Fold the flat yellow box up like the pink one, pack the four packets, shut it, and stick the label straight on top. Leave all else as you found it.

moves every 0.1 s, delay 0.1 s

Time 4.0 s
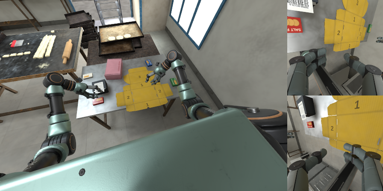C560 R513641361441579483576562522038t500472645i512527646m488527646e566615296 L422641336559579517576438522039t500529645i512472646m488472646e413615252

Rt500499500
B503497499
B511489498
B521478496
B531468494
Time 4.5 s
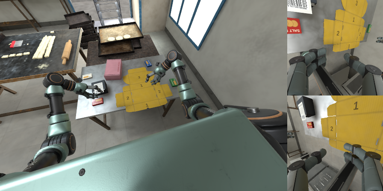C559 R514640362441579484576561522039t500471645i512528646m488528646e566615297 L423641336559579518576438521040t500529645i512472647m488472647e413615253

B538460492
B543456491
B544454491
B541457492
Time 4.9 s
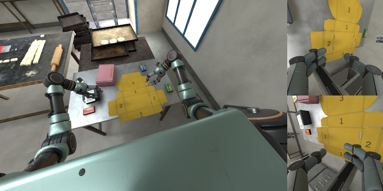C560 R513641362441579483576562522039t500471645i512528646m488528646e563615293 L422641336559579517576439522040t500529645i512472647m488472647e411615249

B536462493
B527472494
B517482496
hold
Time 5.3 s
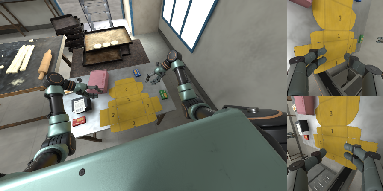C560 R513641361440578483575562522039t500471645i512528646m488528646e565615294 L422641335559579517576439522040t500529645i512472647m488472647e412615250

hold
hold
hold
hold
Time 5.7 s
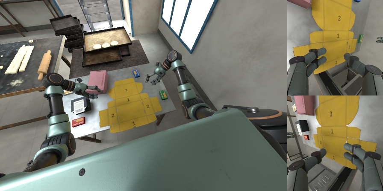C559 R513640361441579483576562522039t500471645i512528646m488528646e566616297 L422641335559579517576438522040t500529645i512472647m488472647e413616253

L503500503
hold
R500498498
hold
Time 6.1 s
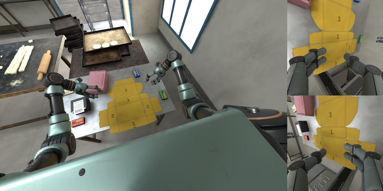C560 R513641361441579483576562522039t500471645i512528646m488528646e565615295 L422641335559579517576439522040t500529645i512472647m488472647e412615252

hold
hold
R501502500 L501502500
R500508500e499507502 L501507500e500508502
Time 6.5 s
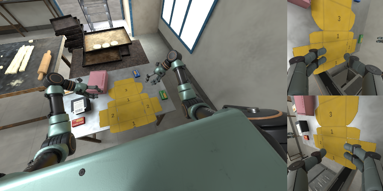C560 R513641361441579483576562522039t500471645i512528646m488528646e566615296 L422641335559579517576438522040t500529645i512472647m488472647e413615252

R500515499e499517501 L501515499e500517502
R500522498e499523501 L500523498e500523501
R500526499e499523500 L499527499e501522501
R500527499e499522500 L500526499e501522501
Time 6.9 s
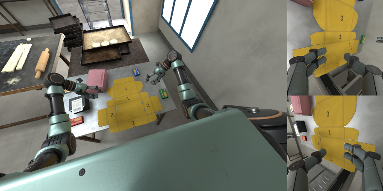C560 R513641361441579483576562522039t500471645i512528646m488528646e566614296 L423642335559579517576438522040t500529645i512472647m488472647e413614252

R500524499e499522501 L501523499e501522502
R501520499e499521502 L501520499e500521502
R501520499e499521501 L500520499e500521502
R500521499e499522501 L500521499e500522502
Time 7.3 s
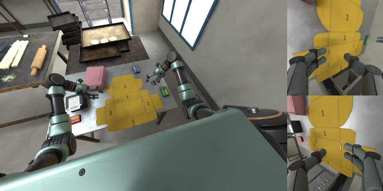C560 R513643362441579483576562522039t500471645i512528646m488528646e565614296 L423643335559579517576438522040t500529645i512472647m488472647e413614252

R500518499e499521502 L500518499e500521502
R500513499e499520503 L500513499e499519503
L500505499
hold
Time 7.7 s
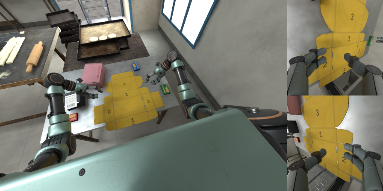C560 R513641361441579483576562522039t500471645i512528646m488528646e565614296 L422641335559579517576439522040t500529645i512472647m488472647e413615252

hold
hold
hold
R499516499 L500516500
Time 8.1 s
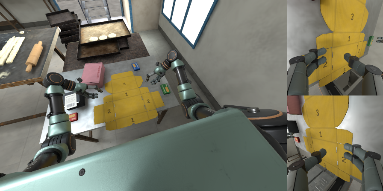C560 R513641362441579483576562522039t500471645i512528646m488528646e565615296 L422641336559579517576439522040t500529645i512472647m488472647e413615252

R499533500 L499532501
R498543500 L498542501
R499538501 L498537502
R499525500 L499525500
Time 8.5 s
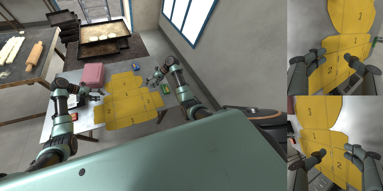C560 R513651362441579483575562522039t500471645i512528646m488528646e564616295 L422651336559579517576438522040t500529645i512472647m488472647e414616252

hold
L500500499
hold
hold
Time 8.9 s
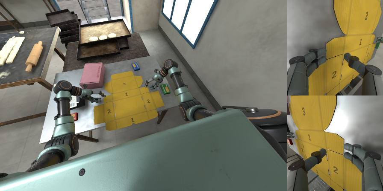C560 R512658362441579483576562522039t500471645i512528646m488528646e563617294 L422658336559579517576438522040t500529645i512472647m488472647e415617252

hold
hold
L501498500
R500499500
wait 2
